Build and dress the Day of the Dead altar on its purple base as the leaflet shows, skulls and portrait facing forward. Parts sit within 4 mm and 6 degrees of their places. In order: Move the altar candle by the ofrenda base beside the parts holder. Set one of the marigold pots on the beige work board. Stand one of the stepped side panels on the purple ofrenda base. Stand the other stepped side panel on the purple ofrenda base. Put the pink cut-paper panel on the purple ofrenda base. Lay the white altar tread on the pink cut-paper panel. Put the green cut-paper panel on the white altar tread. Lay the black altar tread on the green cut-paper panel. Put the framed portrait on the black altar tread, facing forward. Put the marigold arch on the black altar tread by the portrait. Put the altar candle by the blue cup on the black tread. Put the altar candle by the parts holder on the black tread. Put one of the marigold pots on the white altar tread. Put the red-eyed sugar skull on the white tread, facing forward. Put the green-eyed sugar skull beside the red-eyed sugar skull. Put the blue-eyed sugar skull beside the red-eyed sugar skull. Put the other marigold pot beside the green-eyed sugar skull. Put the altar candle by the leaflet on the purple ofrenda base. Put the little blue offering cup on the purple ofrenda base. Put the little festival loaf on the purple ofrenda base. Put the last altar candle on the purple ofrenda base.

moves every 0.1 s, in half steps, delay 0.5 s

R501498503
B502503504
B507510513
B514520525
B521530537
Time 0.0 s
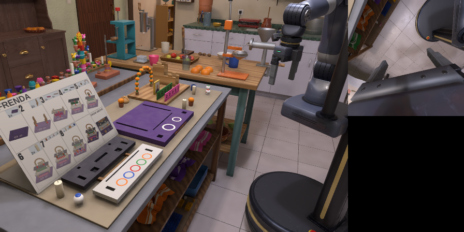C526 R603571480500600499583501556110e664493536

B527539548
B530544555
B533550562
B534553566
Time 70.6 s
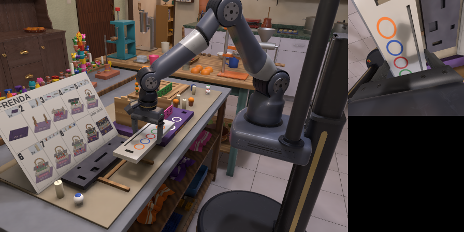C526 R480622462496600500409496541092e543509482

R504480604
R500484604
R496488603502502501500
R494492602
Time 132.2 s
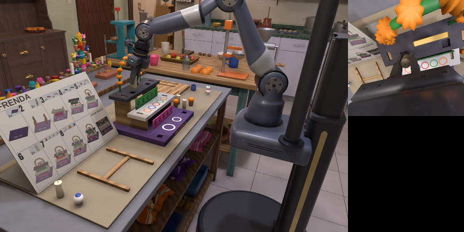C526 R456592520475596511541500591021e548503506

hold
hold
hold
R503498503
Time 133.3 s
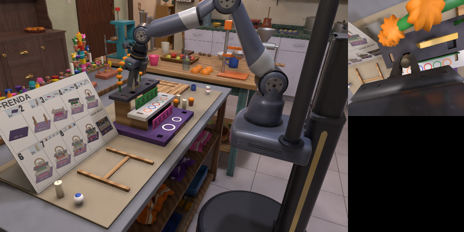C526 R455593520475596511541501591021e547503506

R503514503
R501514503
R502508501
R504506501
R504506501
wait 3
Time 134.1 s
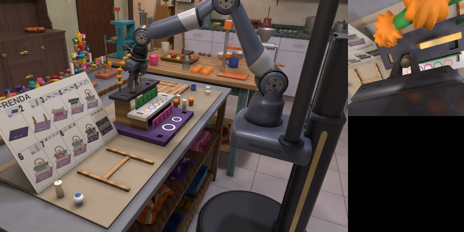C526 R455596520475596511541501591021e546504507

R502504501
R502510501
R502508501
R502504501
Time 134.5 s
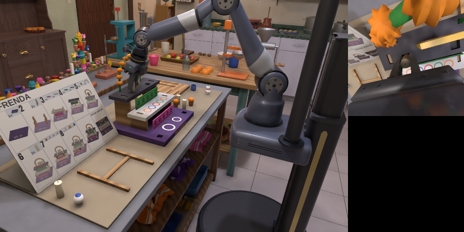C526 R455597520475596511541501591021e546504507

hold
hold
hold
R502498501500500500515
hold
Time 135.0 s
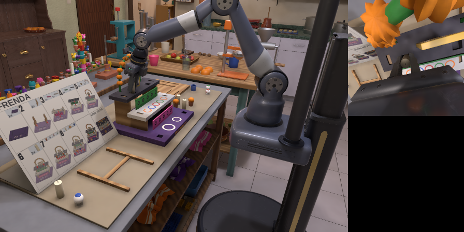C526 R455599520475596511541501591021e545504507

hold
hold
hold
hold
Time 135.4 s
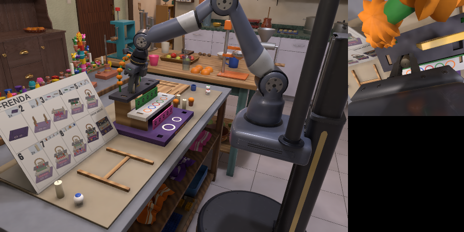C526 R455599520475596511541501591026e545505507

R504468501
R507440505500498500500
R519436513500490500500
R532448524500480500500
R551468542500472500500
R567488561500468500500
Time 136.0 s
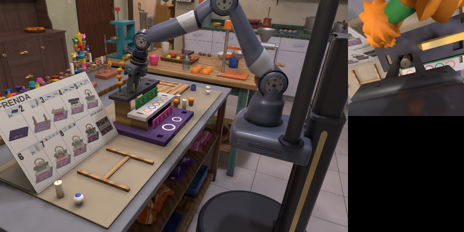C526 R455597520475596511541500591036e546504507

R574506570500466500500
R576518573500466500500
R576528577500468500500
R572536577500470500500
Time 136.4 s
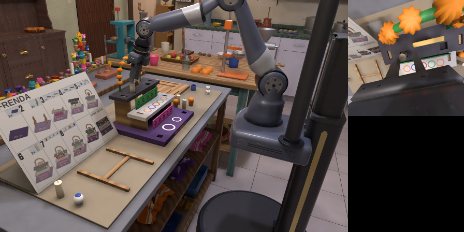C526 R460586524474596508531500595036e555498509

R566540575501470498500
R564542577501472498500
R562544580501472498500
R558544579502472501500
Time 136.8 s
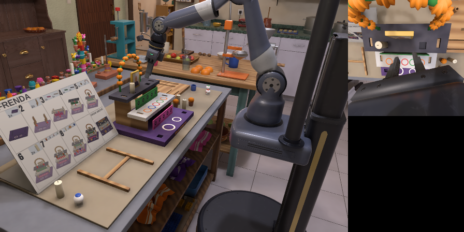C526 R476589540472596502506500600036e564494515

R555550578502470501500
R550552578501470498500
R548556577501468498500
R543558573502466501500
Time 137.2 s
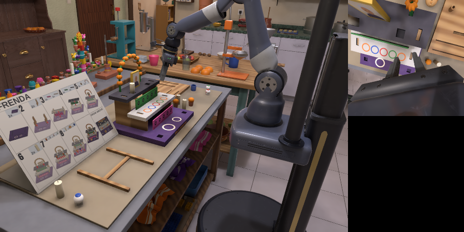C526 R490598557473596496484500599036e566495524

R534556559502470501500
R526552546501474498500
R516542527501484498500
R508534514502492501500
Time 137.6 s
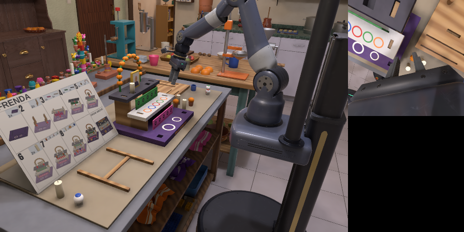C526 R503611577476596489459500591036e564501537

R503520503
R502510501
hold
R501500498
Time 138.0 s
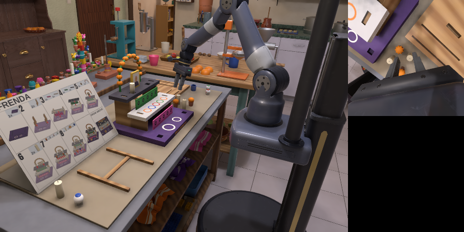C526 R508621587478596485444500583036e562509548

hold
hold
hold
hold
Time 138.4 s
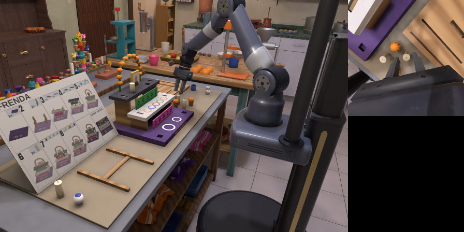C526 R509626588478597485442499581036e561511550

hold
hold
R501500498
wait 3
R501522498
R501544498
R501550498
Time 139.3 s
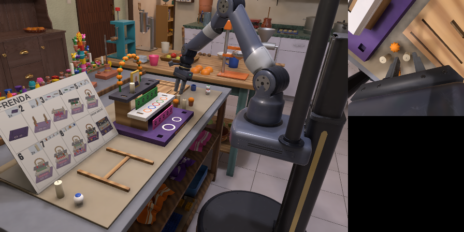C526 R509626588478597486442499582036e561511550

R501542498500500500495
R503530499
R503514499
R503504499
hold
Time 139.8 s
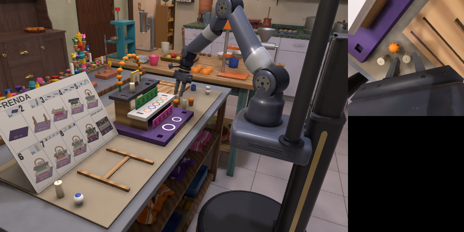C526 R508632588478597486442499581036e558514553

hold
R500498500500500500493
hold
R501498498500500500493
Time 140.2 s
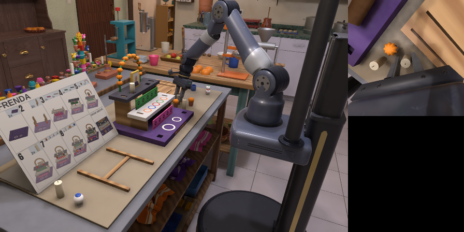C526 R509638587478597485442499581031e557517554

hold
R503498499500500500493
hold
hold
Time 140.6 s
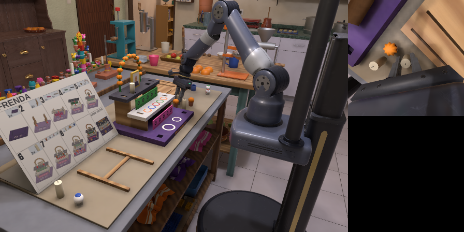C526 R508638588478597485442499581024e557517554

hold
R500500500
hold
hold
R497470497500502500500
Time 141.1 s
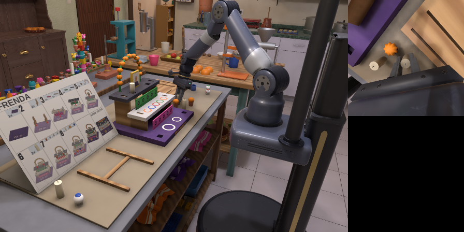C526 R509638587479597485442500582021e557517554

R493440491500504500500
R485420484500508500500
R477414477500512500500
R471412470500514500500
R466412466500516500500
R461416462500516500500
R459422460500514500500
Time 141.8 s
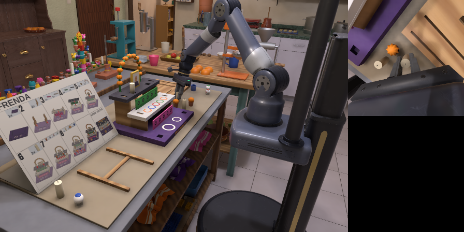C526 R507629586478597486444499583021e559511549

R455426456499514502500
R449432454497516501500
R445440448498518499500
R440450444500518500500
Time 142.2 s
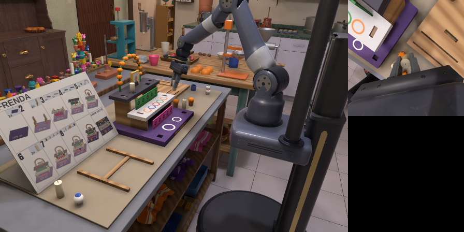C526 R500610579477597489454499589021e563502538

R434464437499520502500
R435484438500522500500
R443502447500522500500
R454514457499520502500
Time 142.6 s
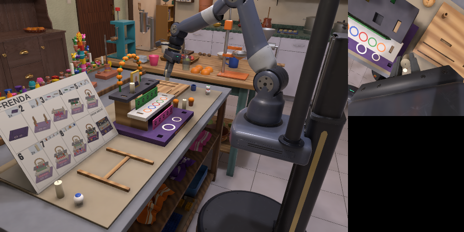C526 R489595569475597491465500594021e563498529

R472518473499516502500
R485516484500510500500
R494512493
R500506500
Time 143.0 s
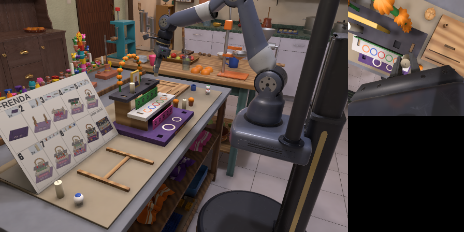C526 R475589556475597495480500598021e558499523

R504502501
hold
R502500501
hold
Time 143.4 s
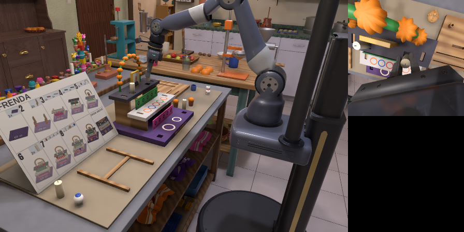C526 R469593550474597498490500600021e554501521

hold
hold
hold
hold
R504498501
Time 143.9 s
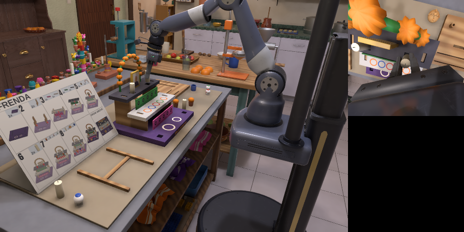C526 R469593550474597497490500600021e554501522

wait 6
R502506501
R502514501
R500514500
R500510500
R503506499
R504504500
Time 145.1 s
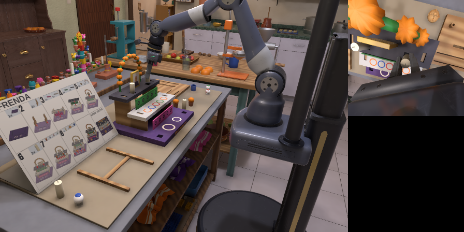C526 R469594551474597498490500600021e554501522

hold
hold
hold
R502504501
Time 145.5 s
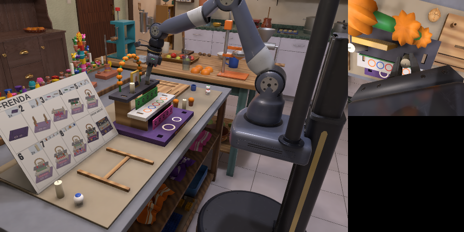C526 R469597551474597497490500600021e553502522

R502510501
R502510501499500502500
R502504501
hold
R503500499
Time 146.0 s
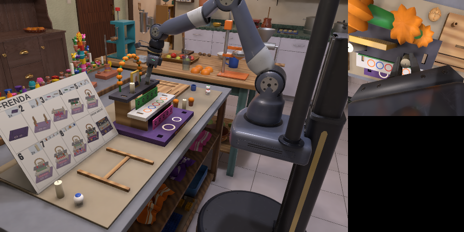C526 R469597551474597497490500600021e553502522

hold
hold
R502500501500500500515
hold
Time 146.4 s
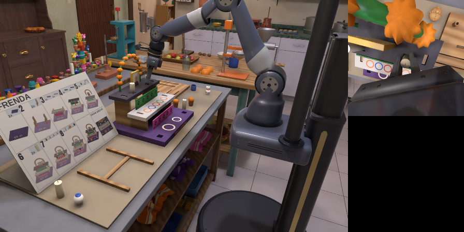C526 R469599551473596497490500600021e553502523

hold
hold
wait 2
R510470502
R518446502500502500500
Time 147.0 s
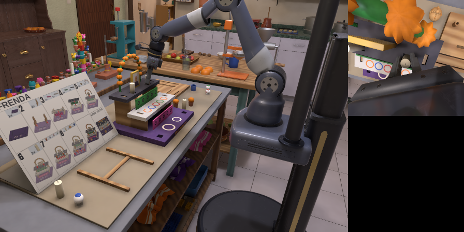C526 R469599551473596497490500599034e552502523

R529446508501506498500
R537464516500512494500
R547492528500518489500
R558520538500522487504
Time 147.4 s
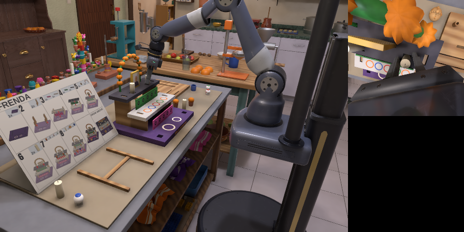C526 R469597551474596497490500599036e554501522

R564546545500524487500
R566562548500526487506
R563574549498524489500
R560576545498522489503
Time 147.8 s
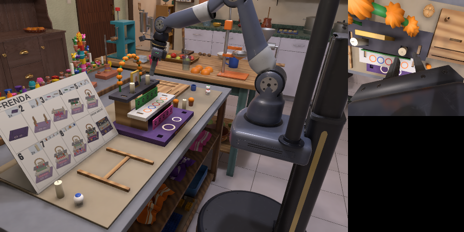C526 R477590554477597500499500600036e560498521

R557574542498522489500
R555576542498524489500
R548568537497524490500
R539558527497520490500
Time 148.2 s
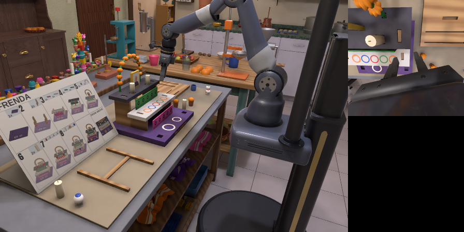C526 R491603565487599502517500598043e559499527

R527544519498514493500
R514530509500508496500
R508516503
R502506501
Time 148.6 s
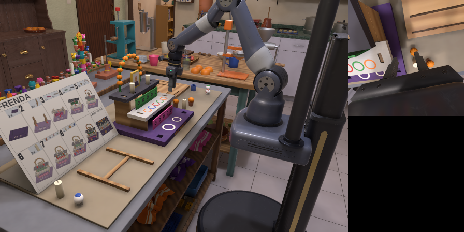C526 R502619574495600501534500594046e556505535

hold
R501500498
hold
hold
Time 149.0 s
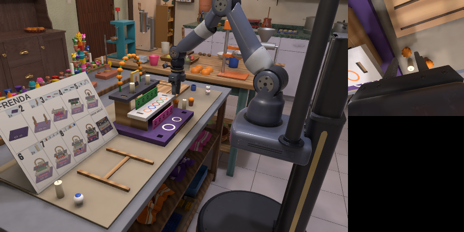C526 R506627577499600500541500591046e553509539

hold
R502524501
R502548501
R502556501
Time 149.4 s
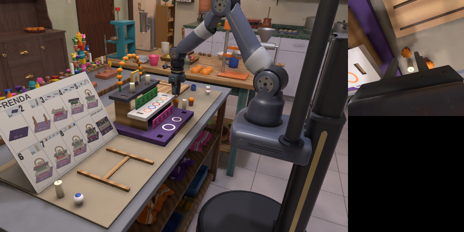C526 R506627576499600501541500591046e553509539

R502548501500502500496
R502530501
R502514501
R503504499500500500496
R503500499
